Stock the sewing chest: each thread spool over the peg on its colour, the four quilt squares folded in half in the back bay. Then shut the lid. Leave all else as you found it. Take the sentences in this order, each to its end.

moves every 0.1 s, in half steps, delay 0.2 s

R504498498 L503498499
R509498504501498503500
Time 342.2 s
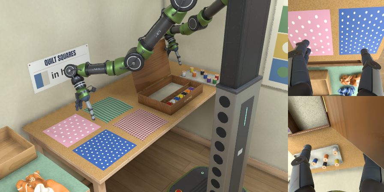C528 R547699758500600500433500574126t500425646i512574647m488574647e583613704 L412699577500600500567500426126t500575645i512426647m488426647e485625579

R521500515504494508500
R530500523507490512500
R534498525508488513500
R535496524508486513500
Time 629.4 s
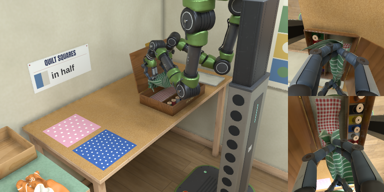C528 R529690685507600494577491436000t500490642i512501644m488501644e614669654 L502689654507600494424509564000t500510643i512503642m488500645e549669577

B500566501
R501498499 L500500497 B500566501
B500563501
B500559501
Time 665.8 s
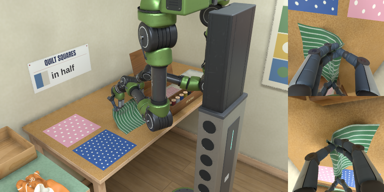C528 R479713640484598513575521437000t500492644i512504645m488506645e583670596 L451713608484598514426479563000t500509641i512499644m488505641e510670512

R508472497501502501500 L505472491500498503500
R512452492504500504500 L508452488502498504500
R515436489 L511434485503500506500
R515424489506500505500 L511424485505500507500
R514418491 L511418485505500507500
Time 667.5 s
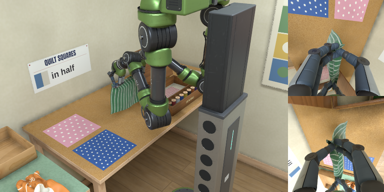C528 R481672638474594521572533439000t500492644i512504645m488506645e579670597 L453672606475594521428467561000t500508640i512499644m488505641e508670515

hold
hold
hold
hold
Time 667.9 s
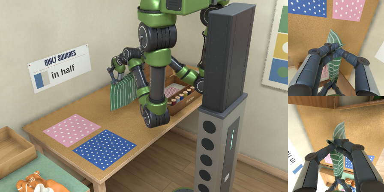C528 R480667639474594521572534439000t500492644i512504645m488506645e576670598 L452667606474594522428466561000t500508640i512499644m488505641e507670518

hold
hold
hold
hold
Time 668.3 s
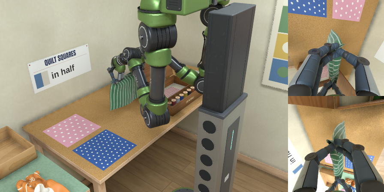C528 R480667639474594521572534439000t500492644i512504645m488506645e576670598 L452667606474594522428466561000t500508640i512499644m488505641e507670518

hold
hold
hold
hold
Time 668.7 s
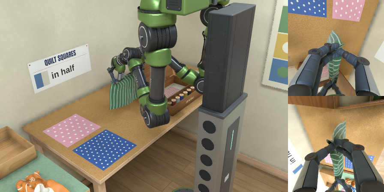C528 R480667639474594521572534439000t500492644i512504645m488506645e576670598 L452667606474594522428466561000t500508640i512499644m488505641e507670518

hold
hold
hold
hold
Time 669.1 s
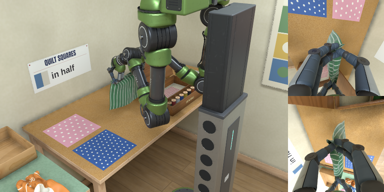C528 R480667639474594521572534439000t500492644i512504645m488506645e576670598 L452667606474594522428466561000t500508640i512499644m488505641e507670518

hold
hold
B500495500
B500487500
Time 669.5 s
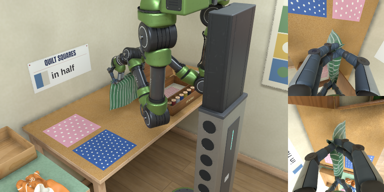C528 R480667639474594521572534439000t500492644i512504645m488506645e576670598 L452667606474594522428466561000t500508640i512499644m488505641e507670518

B500477500
L504498504499500501500 B499468500
B499459500
B499451500
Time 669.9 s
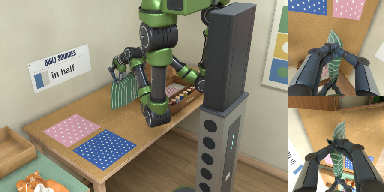C528 R483667641474594522572534440000t500492644i512504645m488506645e579670602 L455667609474594523428466560000t500508640i512499644m488505641e511670522

L503498500 B499445500
B499441500
B500438499
B500436499
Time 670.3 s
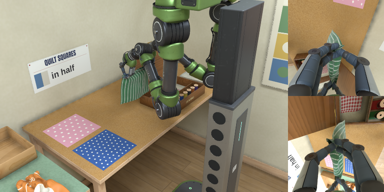C528 R497667658474594521572534439000t500492644i512504645m488506645e593670617 L469667625474594522428466561000t500508640i512499644m488505641e524670537

B499435500
B499435500
R504498501 B499437500
B499440499
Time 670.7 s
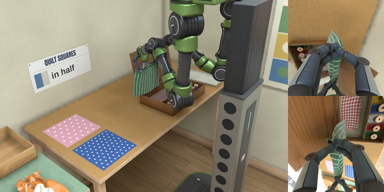C528 R515667679474594521572534439000t500492644i512504645m488506645e611670638 L487667646474594522428466561000t500508640i512499644m488505641e542670558

B499445500
B499451500
B499459500
B500467499
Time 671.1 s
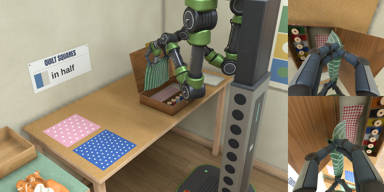C528 R535667701473594521572534439000t500492644i512504645m488506645e632670662 L507667669474594522429466561000t500508640i512499644m488505641e563670582

B500475500
B500484500
hold
hold
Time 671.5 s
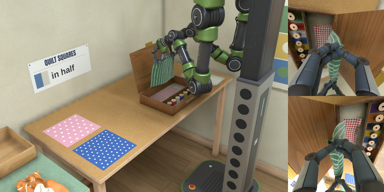C528 R543667711473594521572534439000t500492644i512504645m488506645e638670670 L515667678474594522429466561000t500508640i512499644m488505641e569670589

hold
hold
hold
hold
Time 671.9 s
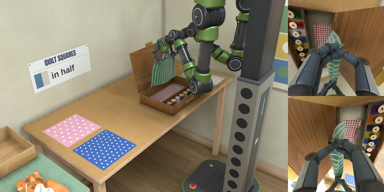C528 R543667711474594521572534439000t500492644i512504645m488506645e639670671 L515667679474594522428466561000t500508640i512499644m488505641e570670590

R504500501500500500500 L504498501
L501498499500500500500
hold
hold
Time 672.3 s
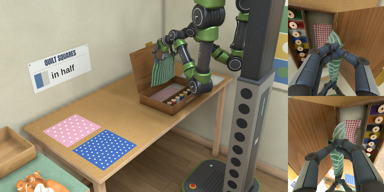C528 R544667712474594521572534439000t500492644i512504645m488506645e639670671 L516667679474594522429466561000t500508640i512499644m488505641e570670591

R501498499
hold
hold
hold
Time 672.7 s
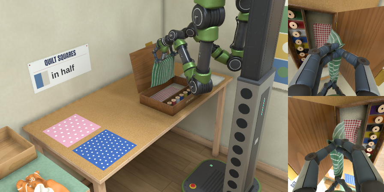C528 R543667711474594521572534439000t500492644i512504645m488506645e639670671 L515667679474594523429466561000t500508640i512499644m488505641e570670591

hold
hold
R500508500 L499508499
R500518503 L499518499
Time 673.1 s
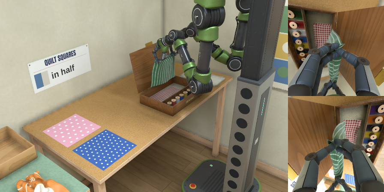C528 R544667712474594521572534439000t500492644i512504645m488506645e639670671 L516667679474594523429466561000t500508640i512499644m488505641e570670591

R497532506 L494530500
R495540509 L489538503499498501500
R491542510 L485542508
R485540516 L479540511
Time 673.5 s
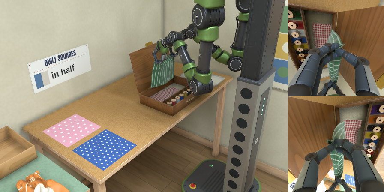C528 R543670712474594521572534439000t500492644i512504645m488506645e640670670 L515670679474594523429466561000t500508640i512499644m488505641e571670589

R477534522 L471536517
R469530529 L464530525
R464528535 L460528529
R464526535 L459526531
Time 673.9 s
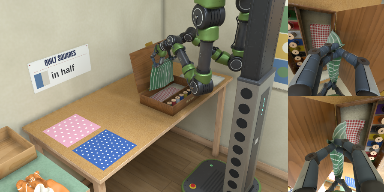C528 R540676714474594521572534439000t500492644i512504645m488506645e641670670 L512676682474594522428466561000t500508640i512499644m488505641e571670589

R468526530 L466528526
R478530521503502500500 L474530517
R492536509 L490536505
R506542500 L503540494
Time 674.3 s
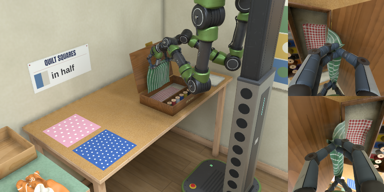C528 R534681719474594521572533439000t500492644i512504645m488506645e636670672 L506681687474594522428466561000t500508640i512499644m488505641e569670593

R516544491500500500500 L512544487
R521544486 L517542481499500499500
R525542482499500499500 L522542479
R527538479498500496500 L526540475497500497500
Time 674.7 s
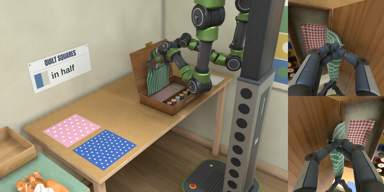C528 R534687719474594522572534439000t500492644i512504645m488506645e638670671 L506687687474594522428466561000t500508640i512499644m488505641e569670592

R531536477 L527536473497498497500
R533534476498502496500 L528534472497498497500
R534536474497502497500 L528534472496498496500
R533536476496500496500 L530536470496500496500
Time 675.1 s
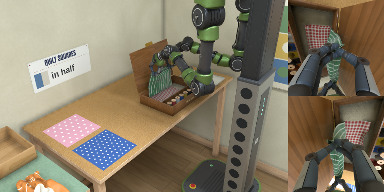C528 R538693716475595521572532439000t500492644i512504645m488506645e643670670 L510693683475595521428468561000t500508640i512499644m488505641e572670587

R533536476497500495500 L528536472496500496500
R531536477497500495500 L528536472496500496500
R531536477497500495500 L527536473496500496500
R531536477497500495500 L528536472496500496500
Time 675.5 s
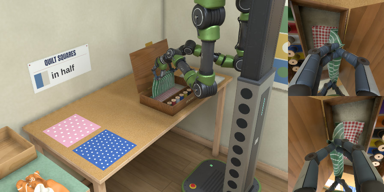C528 R543699712477596519573530438000t500492644i512504645m488506645e649670668 L515699679478596519427471562000t500508640i512499644m488505641e574670581

R533536476497500495500 L528536472496500496500
R533536476497500495500 L530536473496498496500
R533536476497502495500 L528534472496498496500
R533536476497502495500 L528534472496498496500
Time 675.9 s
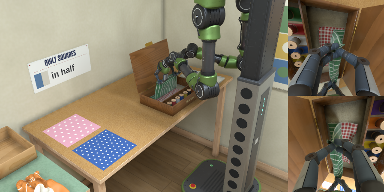C528 R547705708480596517574526438000t500492644i512504645m488506645e654670667 L519705676480596517427474563000t500508640i512499644m488505641e576670577

R533534476497500495500 L528534472496500496500
R531534477497500495500 L528534472496500496500
R529530480496500496500 L526530475496500496500
R523524483 L520524481
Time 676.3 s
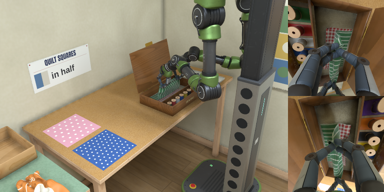C528 R552710704482597515574523437000t500492644i512504645m488506645e658669666 L524710672482597515426477563000t500508640i512499644m488505641e577669572

R518514489 L512514487
R511508494500500497500
hold
hold
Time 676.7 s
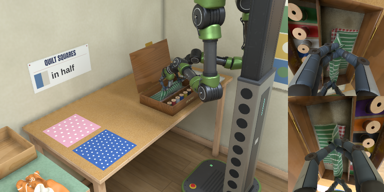C528 R555714702483598513575521437000t500492644i512504645m488506645e662668666 L527713669484598514426478563000t500508640i512499644m488505641e578669569

hold
R507506498 L501508496497500500500
R508514497 L501516496
R511524494499502499500 L501526496
R511530494 L501530496497498497500
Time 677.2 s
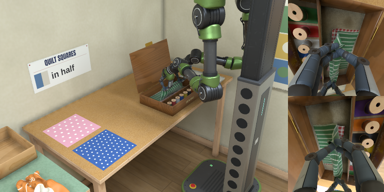C528 R555714701484598513575521437000t500492644i512504645m488506645e662668666 L527714669484598514426479563000t500508640i512499644m488505641e578669569

R508530497500500497500 L498532496
R503528500500500497500 L494528500
R495524509 L488522508
R485520516 L479518514
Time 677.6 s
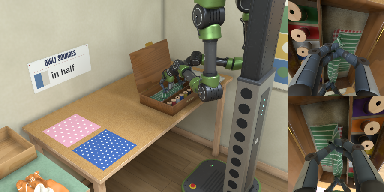C528 R556718700484598513575520437000t500492644i512504645m488506645e663668666 L527718669485598513425480563000t500508640i512499644m488505641e578669569

R477516522 L473516518
R474516525 L470516521
R474516525 L471516520
R474516525 L471516520
